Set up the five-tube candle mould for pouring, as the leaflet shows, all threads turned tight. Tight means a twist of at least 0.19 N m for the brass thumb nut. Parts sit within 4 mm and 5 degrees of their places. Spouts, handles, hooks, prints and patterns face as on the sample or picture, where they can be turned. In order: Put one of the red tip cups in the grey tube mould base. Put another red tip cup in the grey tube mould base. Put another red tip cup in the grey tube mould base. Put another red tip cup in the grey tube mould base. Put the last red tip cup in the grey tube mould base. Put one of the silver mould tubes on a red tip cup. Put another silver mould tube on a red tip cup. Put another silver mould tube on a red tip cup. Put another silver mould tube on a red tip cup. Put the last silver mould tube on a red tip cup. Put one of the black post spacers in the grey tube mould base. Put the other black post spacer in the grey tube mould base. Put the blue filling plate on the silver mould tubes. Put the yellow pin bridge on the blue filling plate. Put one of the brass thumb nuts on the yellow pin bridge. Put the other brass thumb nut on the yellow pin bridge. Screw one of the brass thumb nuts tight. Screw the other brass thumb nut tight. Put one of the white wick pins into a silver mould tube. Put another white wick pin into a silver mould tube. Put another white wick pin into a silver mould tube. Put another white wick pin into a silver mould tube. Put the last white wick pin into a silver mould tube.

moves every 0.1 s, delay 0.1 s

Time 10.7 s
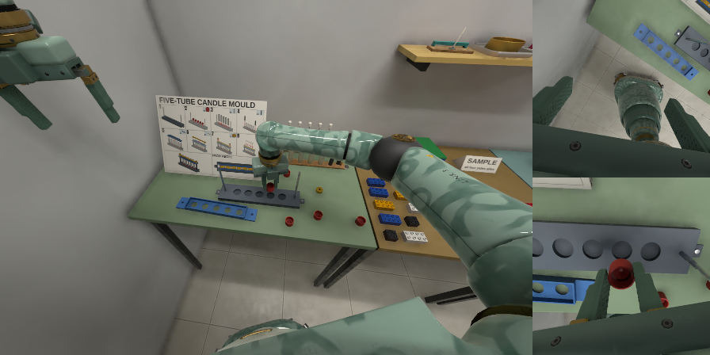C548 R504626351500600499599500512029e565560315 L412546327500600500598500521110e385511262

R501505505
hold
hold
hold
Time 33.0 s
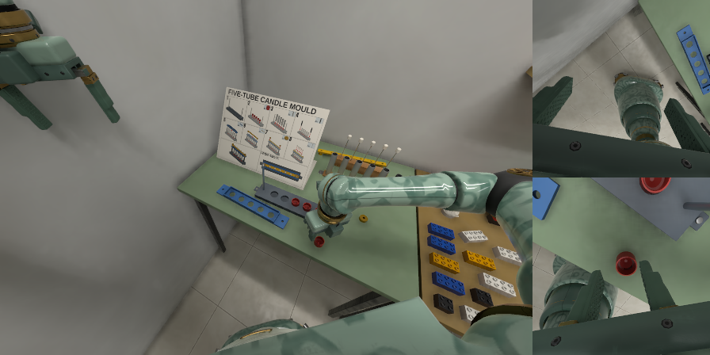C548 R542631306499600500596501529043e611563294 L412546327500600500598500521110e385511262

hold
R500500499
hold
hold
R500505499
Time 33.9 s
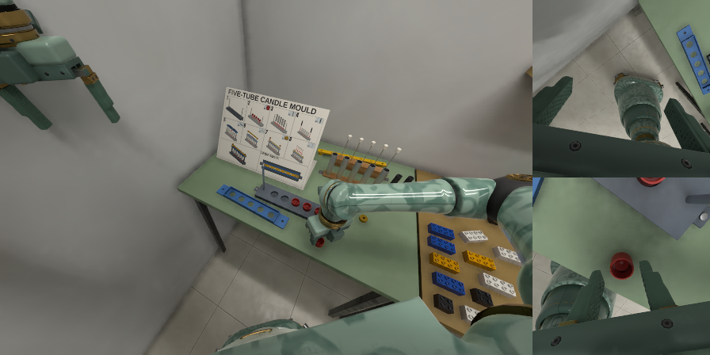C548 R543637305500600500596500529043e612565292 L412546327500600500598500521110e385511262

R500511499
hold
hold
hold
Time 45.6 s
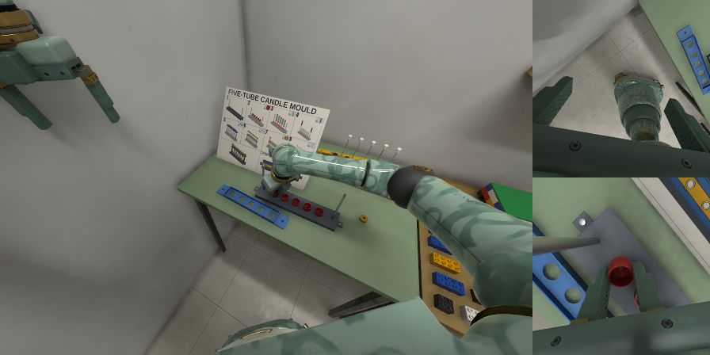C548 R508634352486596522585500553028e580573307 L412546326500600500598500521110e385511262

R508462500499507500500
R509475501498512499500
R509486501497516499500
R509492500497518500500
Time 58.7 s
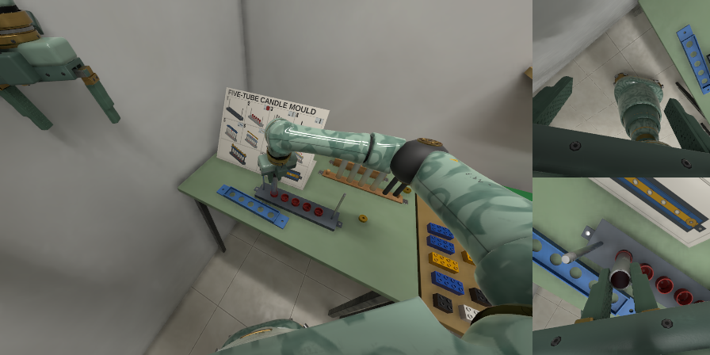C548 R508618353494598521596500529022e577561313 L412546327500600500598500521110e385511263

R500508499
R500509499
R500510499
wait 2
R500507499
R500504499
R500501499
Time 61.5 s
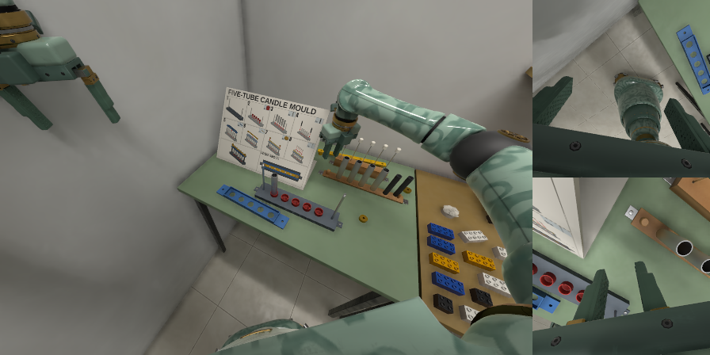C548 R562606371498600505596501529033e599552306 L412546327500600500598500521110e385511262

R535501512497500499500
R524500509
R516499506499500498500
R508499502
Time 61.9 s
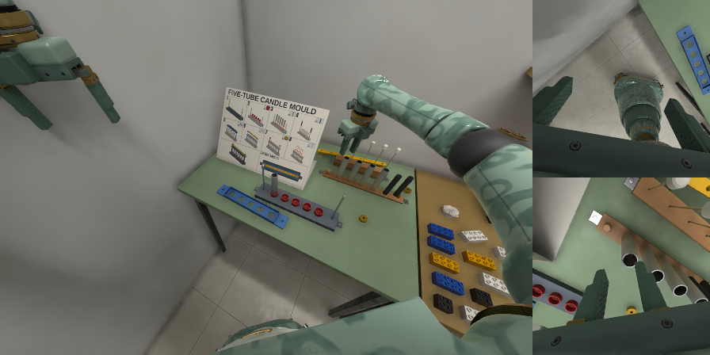C548 R577607377499600500596501529033e598551307 L412546327500600500598500521110e385511262

hold
hold
hold
hold
hold
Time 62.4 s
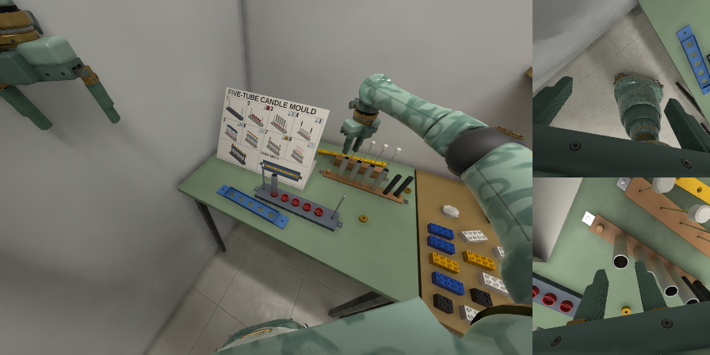C548 R579607377500600500596500529033e597551308 L412546327500600500598500521110e385511262

R499500499
hold
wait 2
R500507500
R500516500
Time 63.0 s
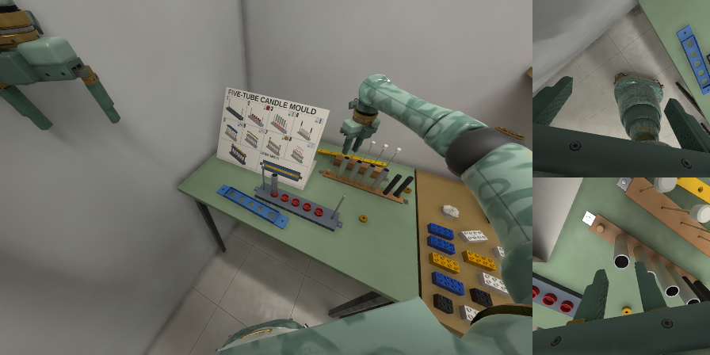C548 R579607377500600500596500529033e597552308 L412546327500600500598500521110e385511262

R500523499
R500524499
R500520500
R500514499
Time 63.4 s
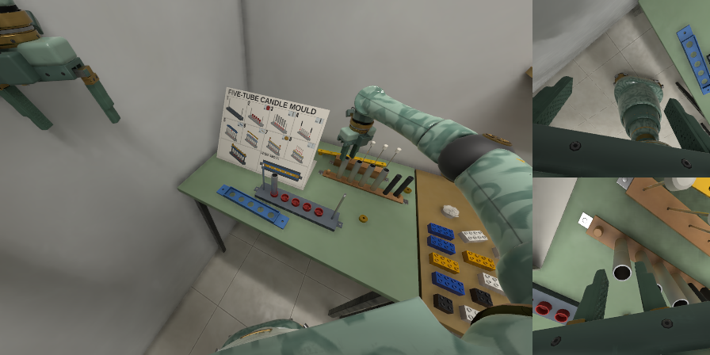C548 R579617377500600499596500529033e595556308 L412546327500600500598500521110e385511262

R500507499
hold
hold
R501499500500500500481
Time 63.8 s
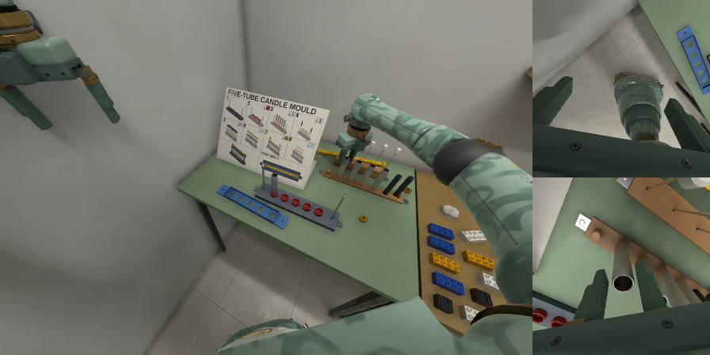C548 R579620377500600500596500529033e594557307 L412546327500600500598500521110e385511262

hold
hold
hold
R500498499501500500492
R500490499
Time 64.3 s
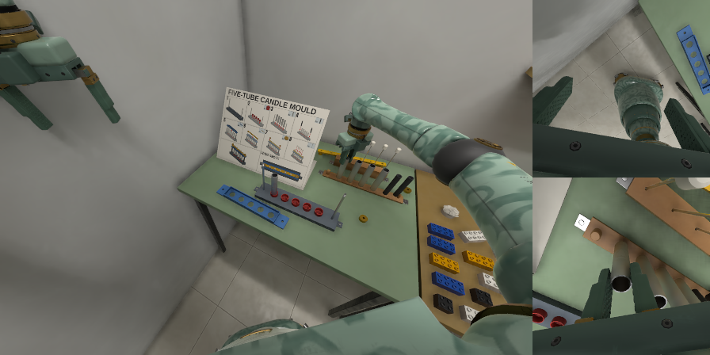C548 R579620377500600500596500529022e594557307 L412546327500600500598500521110e385511262

R499481499
R493471495
R486468490
R474477481
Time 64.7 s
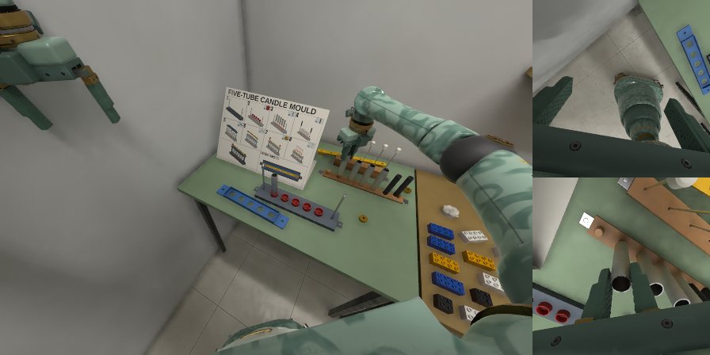C548 R578613377500600501596500529022e597554307 L412546327500600500598500521110e385511262

R463490473
R458498468
R457500467
R456500467
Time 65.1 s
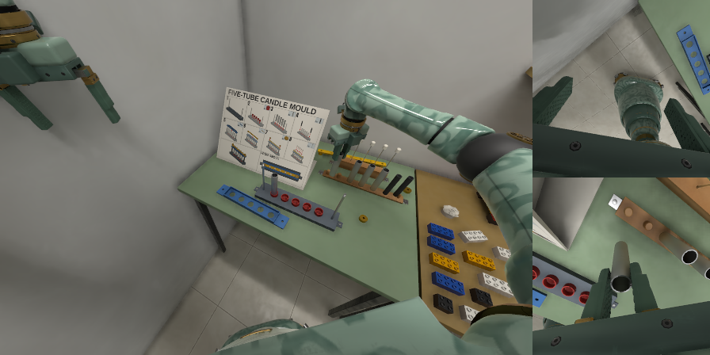C548 R564607366501600501596499529022e601552305 L412546327500600500598500521110e385511262

R455499468
R454499470
R453500472
R452501478500500500500
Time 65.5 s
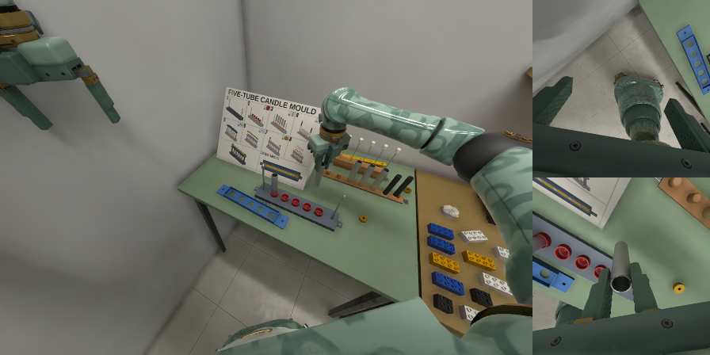C548 R545606353500600500596500529022e599552306 L412546327500600500598500521110e385511262

R452500485
R457501492
R464501498
R475501502
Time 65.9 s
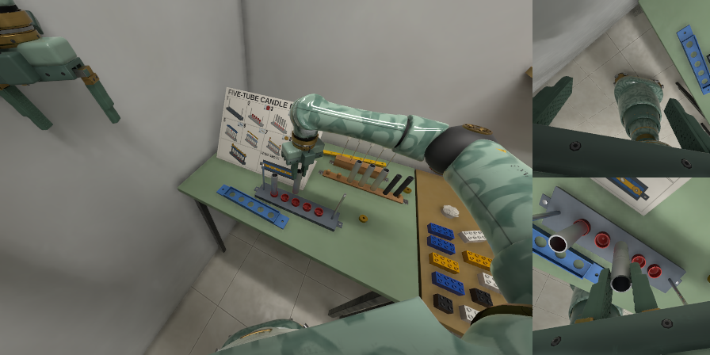C548 R525607346501600500596499529022e588552312 L412546327500600500598500521110e385511262

R484500503501500501500
R492500502
hold
hold
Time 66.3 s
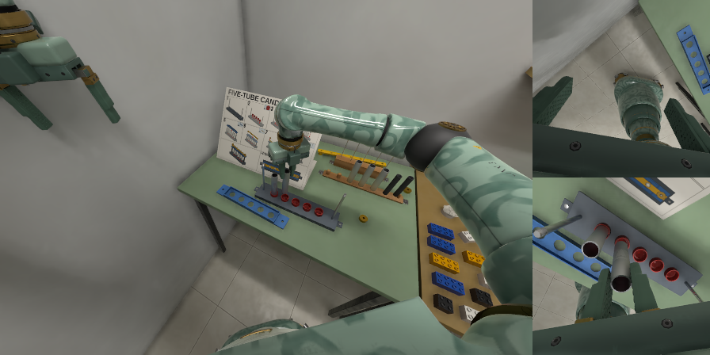C548 R517608347500600500596500528022e581553314 L412546327500600500598500521110e385511262

hold
R502506498499500500500
R503514497
R502516497
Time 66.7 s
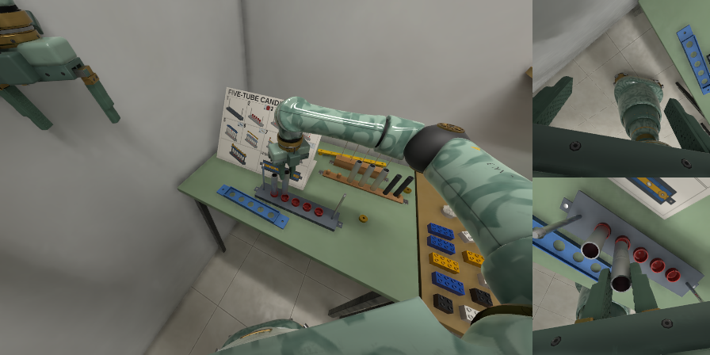C548 R518610347500600499596500528022e581553314 L412546327500600500598500521110e385511262

R501514498500500499500
R500513498
R500513499
R501513499
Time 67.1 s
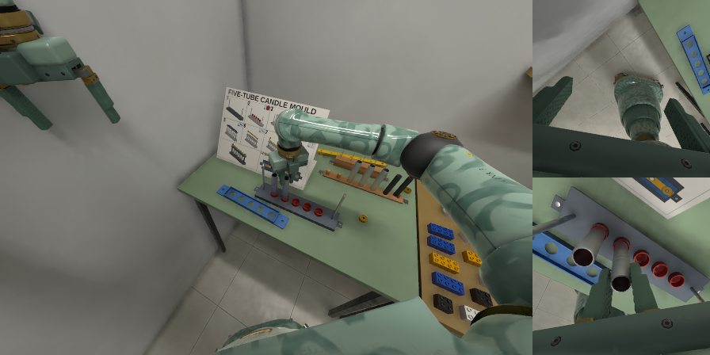C548 R518616347501600499596499528022e581557313 L412546327500600500598500521110e385511262

R501512499
R500509499
hold
hold
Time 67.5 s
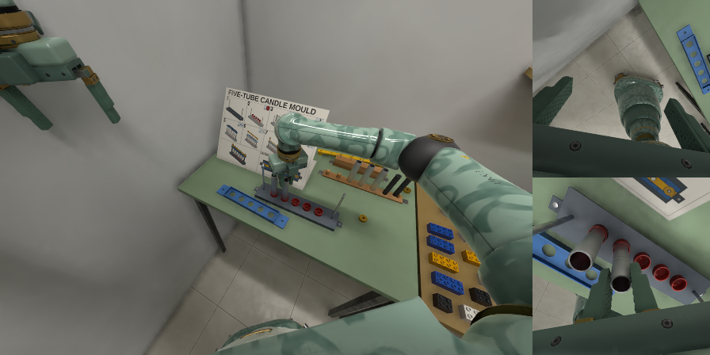C548 R518618347501600500596499528022e580558313 L412546327500600500598500521110e385511263

hold
R501505499
R501503499
R501501499
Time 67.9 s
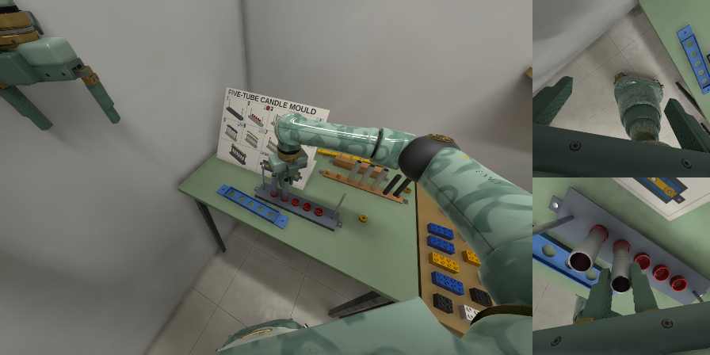C548 R518618347501600500596499528022e580558313 L412546327500600500598500521110e385511262

R500499498499500500510
R500499498499500500508
hold
hold
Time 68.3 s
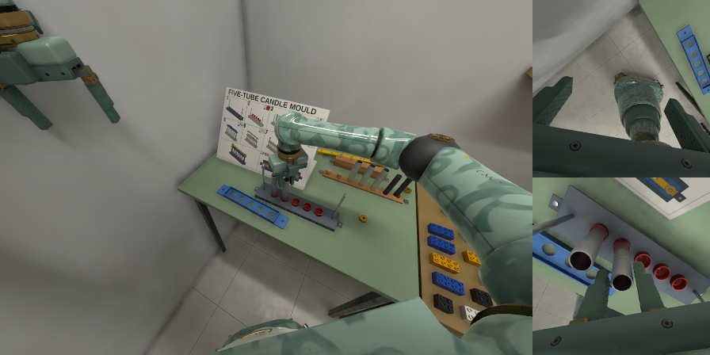C548 R518618346501600499596500529030e581558313 L412546327500600500598500521110e385511262

R501498500
R501490500
R502481501
R511474504
R523473508500500500503
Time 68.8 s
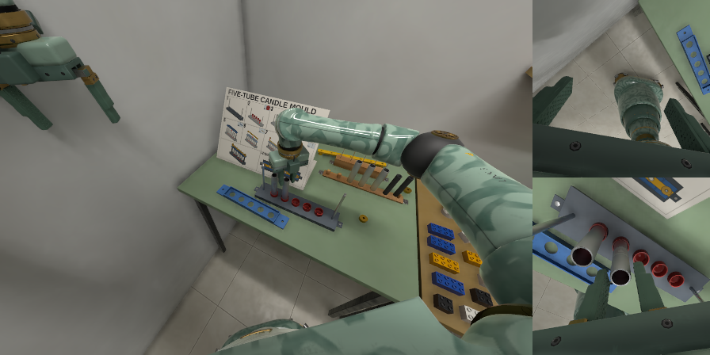C548 R518614347501600499596500528030e581556313 L412546327500600500598500521110e385511262

R537482513
R547493516
R551499518
R552499518500500500500
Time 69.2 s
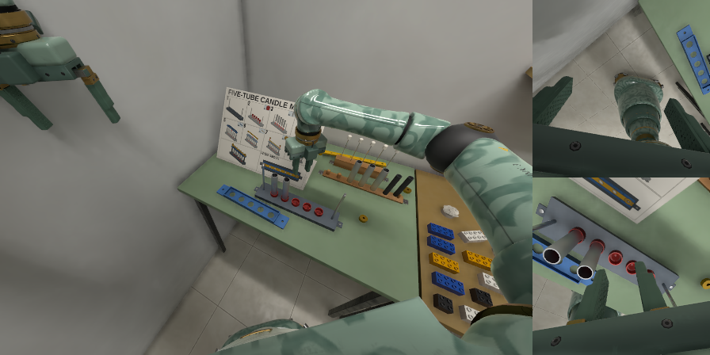C548 R536606353500600499596500528033e594551309 L412546327500600500598500521110e385511262

R551499518
R552500517
R552500517500500500500
R552500518
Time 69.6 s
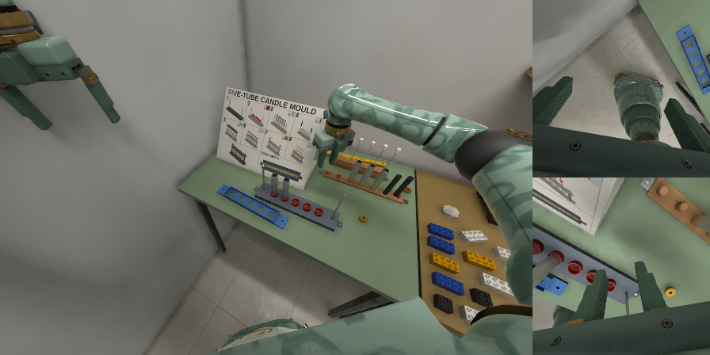C548 R555606360500600499596500529033e601551305 L412546327500600500598500521110e385511262

R550501518
R549502516
R543501514
R536501511
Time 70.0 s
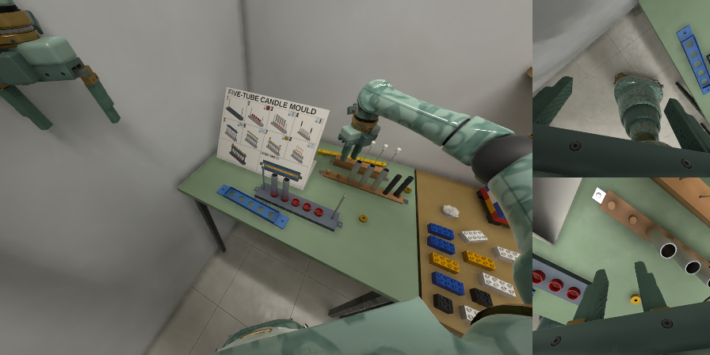C548 R579607368500600499596500529033e606551302 L412546327500600500598500521110e385511262

R525500508
R516500505
R507500503
hold
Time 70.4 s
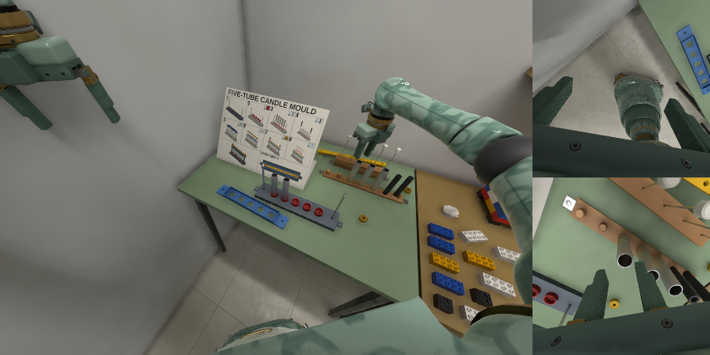C548 R589607371500600500596500529033e606551302 L412546327500600500598500521110e385511262

R500499500
R500499499
R500500499
R500507500
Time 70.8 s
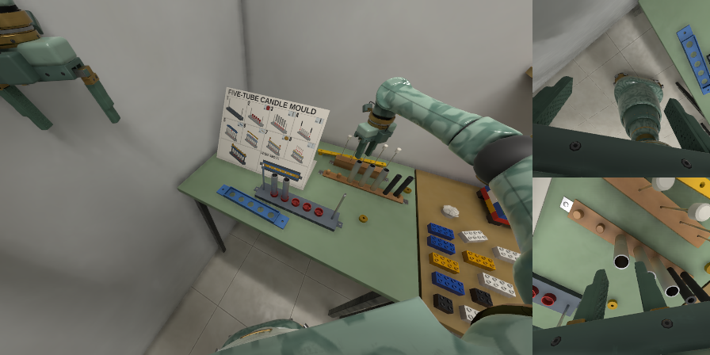C548 R589607372500600500596500529033e606551302 L412546327500600500598500521110e385511262

R500515500500500501500
R499522500
R500525499
R500520499
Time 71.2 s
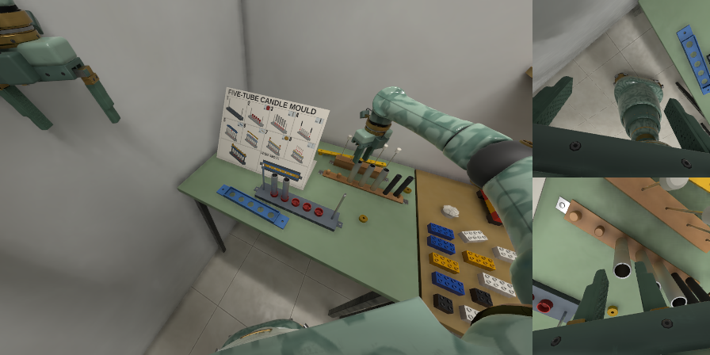C548 R589614372500600500596500529033e605554302 L412546327500600500598500521110e385511262

R500513499
R500507500
hold
hold
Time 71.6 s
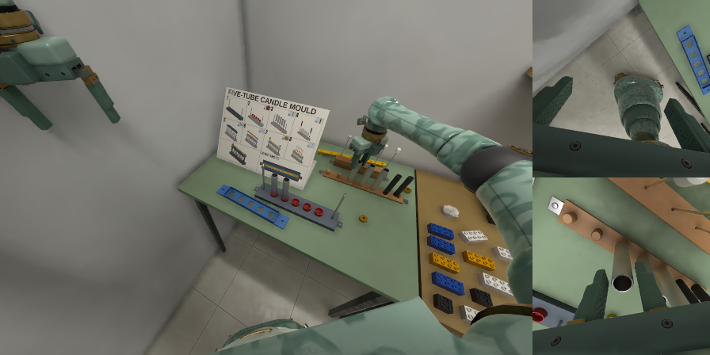C548 R589620372500600500596500529033e604557302 L412546327500600500598500521110e385511262

R500499499500500500481
hold
hold
hold
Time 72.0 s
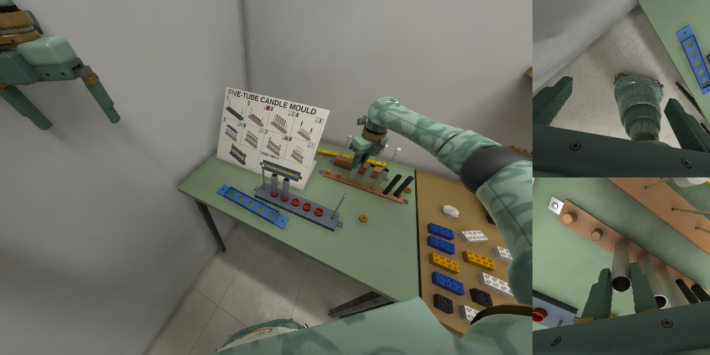C548 R589620372500600500596500529022e604557302 L412546327500600500598500521110e385511262

R500498500
R500491500500500500492
R499482499
R494472496
R487467493
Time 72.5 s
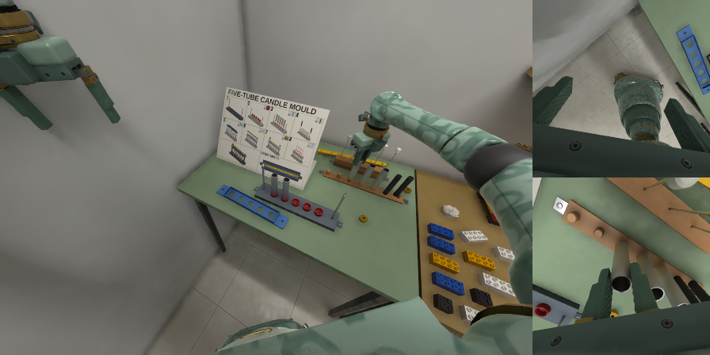C548 R589615372500600500596500529022e605555302 L412546327500600500598500521110e385511262

R473476486500500500500
R460490480
R455498477500500500500
R453499477500500500500
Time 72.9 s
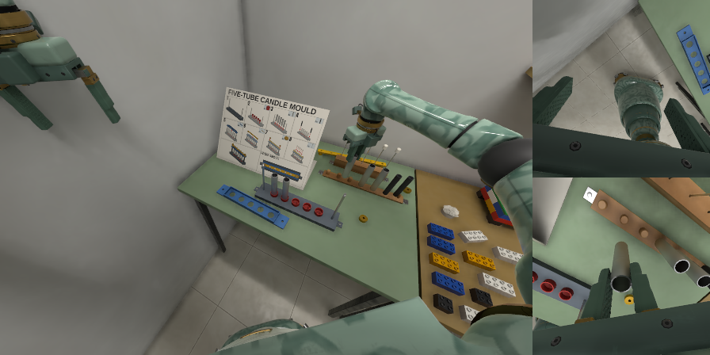C548 R576607365500600500596500529022e608552300 L412546327500600500598500521110e385511262

R452500477
R452500477
R453500477
R453500477
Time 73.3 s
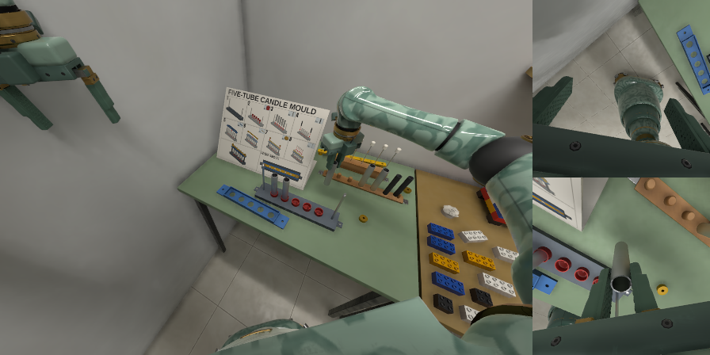C548 R556607356500600500596500529022e605552302 L412546327500600500598500521110e385511262

R454500478
R456501479500500500500
R461501481
R469501485
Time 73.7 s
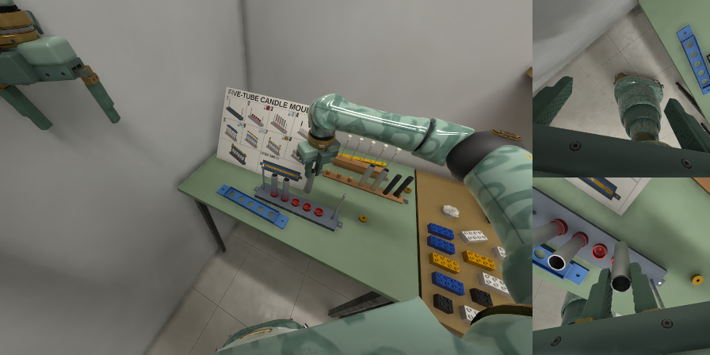C548 R536607346500600500596500529022e598552307 L412546327500600500598500521110e385511262

R478500490
R486500493
R493500496
hold
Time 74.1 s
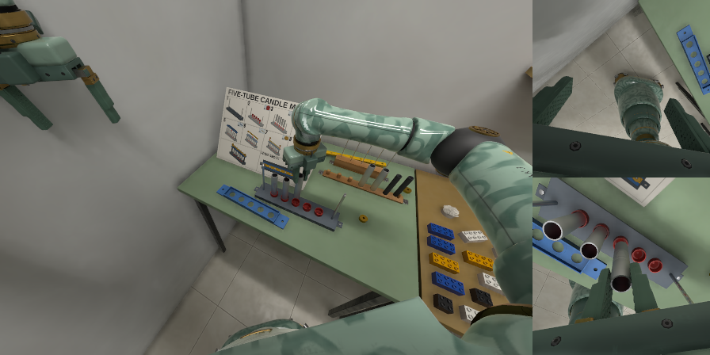C548 R528608342500600500596500529022e592552310 L412546327500600500598500521110e385511262

hold
hold
hold
R501507498
R501514497
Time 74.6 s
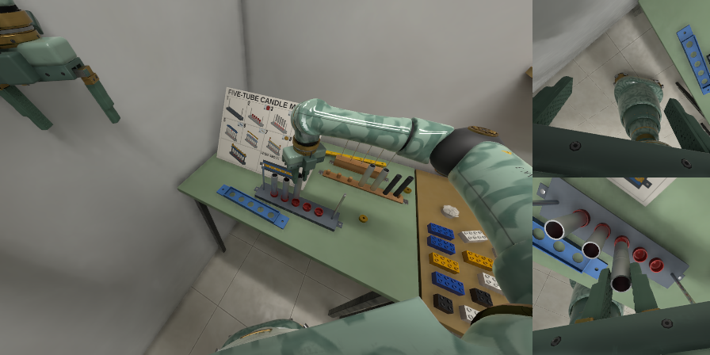C548 R527608342500600500596500529022e592552310 L412546327500600500598500521110e385511262

R501515497
R500513499
R500513499
R500513499
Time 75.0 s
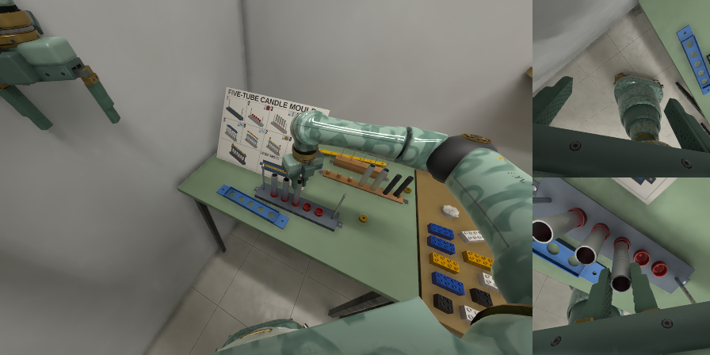C548 R528615342500600500596500528022e591557309 L412546327500600500598500521110e385511262

R500513499
R500511500
R500508499
hold
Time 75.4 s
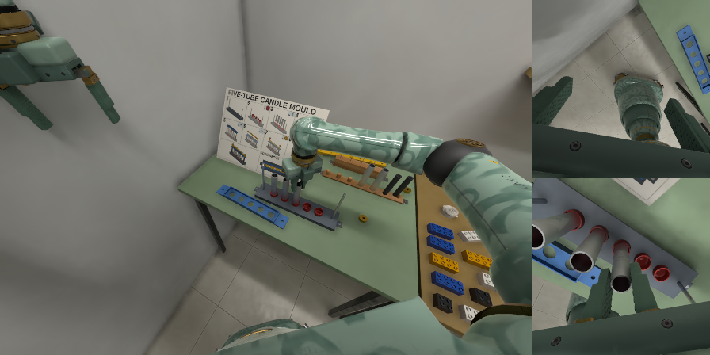C548 R528618342500600500596500528022e591558309 L412546327500600500598500521110e385511263

hold
R500506499
R500504499
R500501499
R500500499499500500510
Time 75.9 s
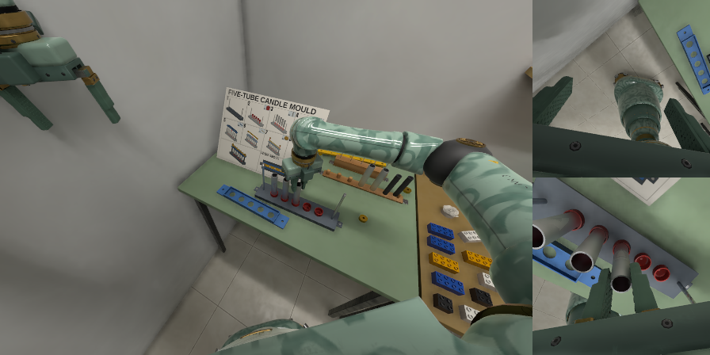C548 R528618342500600500596500528022e591558309 L412546327500600500598500521110e385511262

R500499499499500500508
hold
hold
R500498500
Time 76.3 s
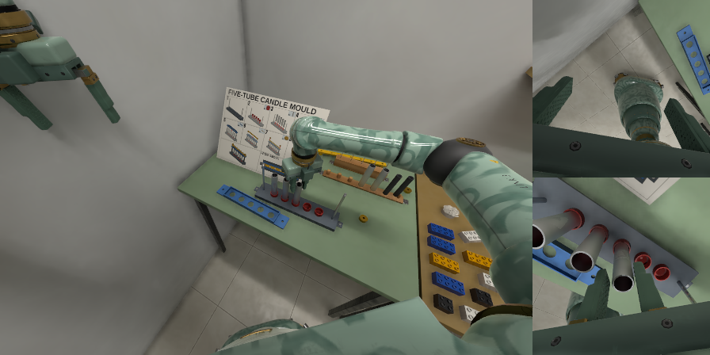C548 R528617342500600499596500528030e591558309 L412546327500600500598500521110e385511262

R500490500
R502481500
R511475503
R524474508500500500503
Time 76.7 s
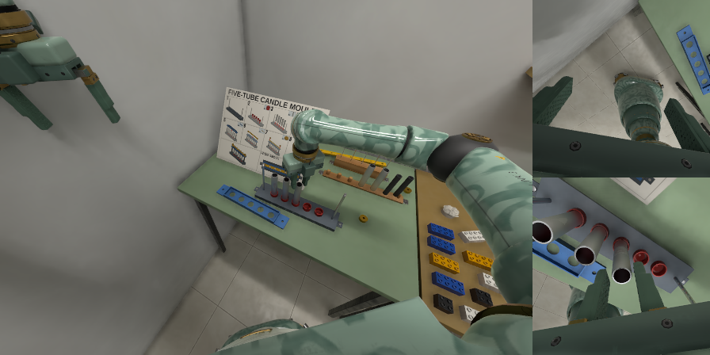C548 R530611342500600499596500528030e593554309 L412546327500600500598500521110e385511262

R538482513
R548493517
R552500518
R552500518
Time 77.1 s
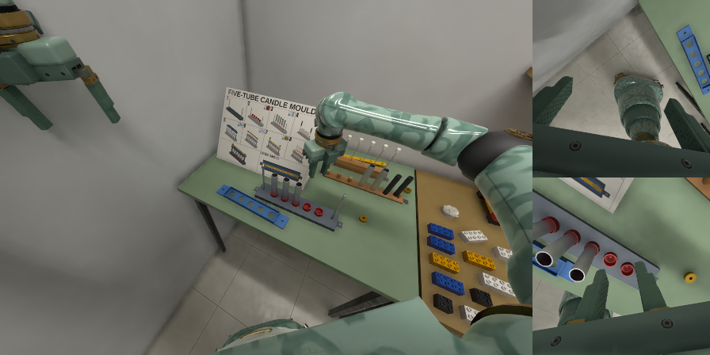C548 R545606348500600499596500528033e601551305 L412546327500600500598500521110e385511262

R552500517500500500500
R552500517
R552501517
R551500518
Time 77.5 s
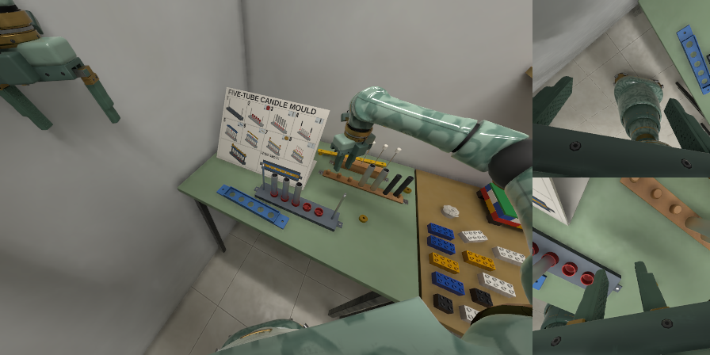C548 R568606356500600499596501529033e610550299 L412546327500600500598500521110e385511262

R551501517
R549501516
R544502514
R536501512
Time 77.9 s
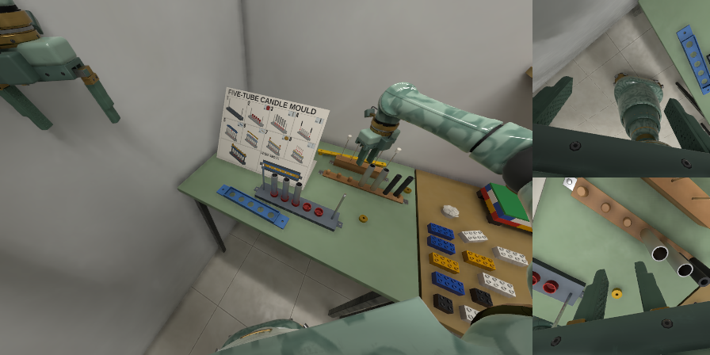C548 R589607363500600500596500529033e613550295 L412546327500600500598500521110e385511262

R525501509500500500500
R515500506
R507499503
hold
